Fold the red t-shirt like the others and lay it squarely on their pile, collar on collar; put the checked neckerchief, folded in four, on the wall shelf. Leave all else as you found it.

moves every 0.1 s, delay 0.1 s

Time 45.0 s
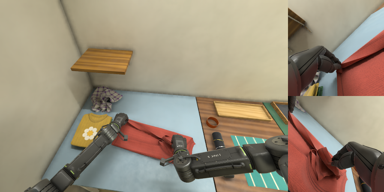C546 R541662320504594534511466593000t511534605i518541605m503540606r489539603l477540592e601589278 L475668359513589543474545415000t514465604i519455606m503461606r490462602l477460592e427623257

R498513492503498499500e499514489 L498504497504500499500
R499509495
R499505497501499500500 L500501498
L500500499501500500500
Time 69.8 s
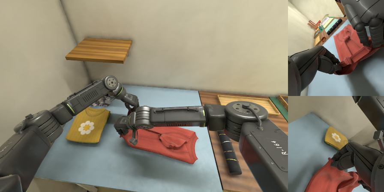C546 R479637322494600503408493539001t512531605i518544606m504545606r489541603l476540592e574577298 L489637353506600500401506515000t513468605i518456606m503456606r489462602l477460591e423589298

R528475490501500502500 L527476490
R529477489501500503500 L529477490
R532478489501500503500 L531477490
R534478489501500503500 L533477489
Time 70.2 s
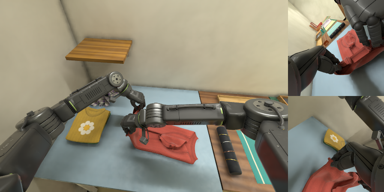C546 R487629319491600504408491538001t512531605i518544606m504545606r489541603l476540592e585572296 L498629351507600499401507515000t513468605i519456606m503456606r489462602l477460591e425587300

R536479488501500503500 L535478488
R537480488501500503500 L537479488
R538482487501500503500 L538481487
R539485487501500503500 L539484487
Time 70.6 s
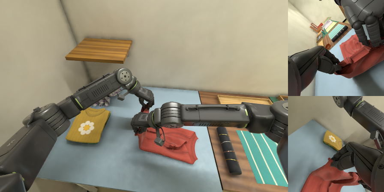C546 R498622316488599506409486538001t512531605i518544606m504545606r489541603l476540592e597569290 L508622348507600499401507515000t513468605i519456606m503456606r489462602l477460591e430585303

R539489487501500503500e537486473 L539488487500500501500e525494509
R538494487501500503500 L539493487e527494509
R538499487501500503500 L538499487501500502500
R538504487501500504500 L538503487501500503500
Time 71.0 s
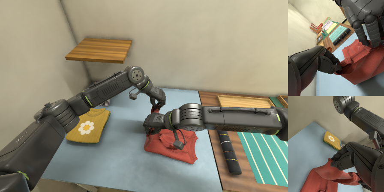C546 R510618312484598507409483538001t512531605i518544606m504545606r489540603l476540592e609565282 L521618344506600499401506515000t513468605i519456606m503456606r489462602l477460591e437584306

R539509487501500504500 L538508487501500504500
R539513487501500504500 L539512487501500504500
R538516488501500504500 L538515488501500504500
R536518488501500504500 L536517488501500504500
